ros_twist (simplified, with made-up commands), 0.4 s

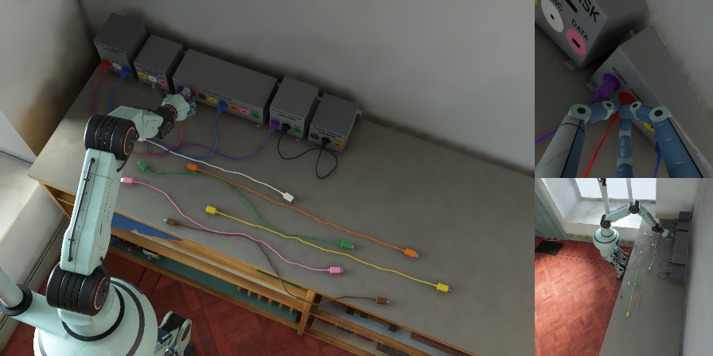R 720 81 878, 82 3 -57, 21 -94 26, 5, tips 0 -14 146, 0 0 139, -13 10 147. Base. Camera -202 -557 2512, 41 15 -90, 36 -93 0

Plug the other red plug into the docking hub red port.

twist: {linear: {x: 0.020, y: -0.001, z: -0.003}, angular: {x: 0.00, y: 0.00, z: 0.00}}
gripper: {position: 0.024}
thumb: {thumb_x: -0.003, thumb_y: 0.019, thumb_z: -0.017}
index: {index_x: -0.019, index_y: -0.011, index_z: -0.021}
middle: {middle_x: 0.021, middle_y: -0.012, middle_z: -0.030}
cmd_vel: {linear: {x: 0.000, y: 0.000}, angular: {z: 0.000}}
